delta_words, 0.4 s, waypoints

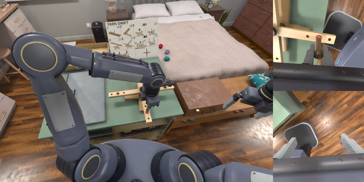R 443 440 207, 0 100 0, 93 0 -37, 110. L 62 525 283, 0 100 0, 24 0 -97, 18. Base. Camera 693, 0 82 58, 100 0 0

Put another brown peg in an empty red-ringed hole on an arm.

L left 1 down 9 near 1 close 18 B500500500
